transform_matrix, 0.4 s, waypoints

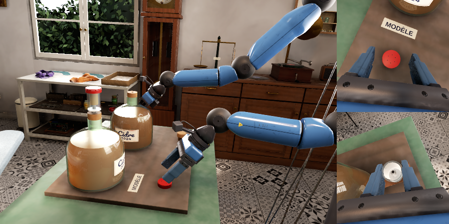R 773 -254 109, 66 -12 -74, -18 -98 -1, 36. L 573 174 67, 64 11 -76, 17 -99 0, 71. Base. Camera 517 861 483, 9 -95 -31, -99 -11 5
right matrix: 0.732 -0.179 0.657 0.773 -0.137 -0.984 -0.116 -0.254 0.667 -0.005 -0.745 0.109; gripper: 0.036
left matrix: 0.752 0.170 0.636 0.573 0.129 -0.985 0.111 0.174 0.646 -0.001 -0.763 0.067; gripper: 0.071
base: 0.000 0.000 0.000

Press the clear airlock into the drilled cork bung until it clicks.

right matrix: 0.734 -0.179 0.655 0.773 -0.131 -0.984 -0.122 -0.254 0.666 0.003 -0.746 0.134; gripper: 0.026
left matrix: 0.752 0.169 0.638 0.573 0.129 -0.986 0.109 0.174 0.647 0.001 -0.763 0.066
